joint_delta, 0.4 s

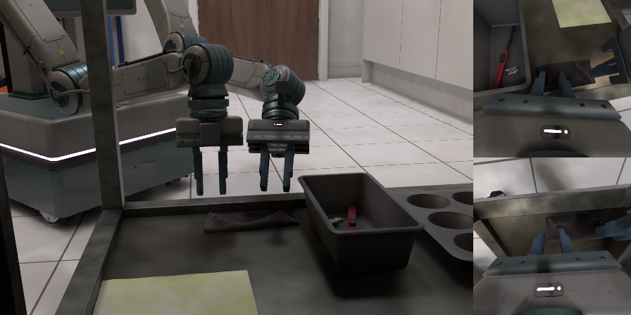R joints 35 -9 68 -15 -97 47, 694 -176 60, 10 -12 -99, 71 71 -1, 28. L joints 42 -18 42 26 -57 120, 773 -99 61, 37 -62 -69, -86 -51 0, 28. Torso joints 155. Camera 1285 -788 354, -63 73 -27, 76 65 -3

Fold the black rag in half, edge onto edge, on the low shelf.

R504500511499485497500 L498499520497480508500
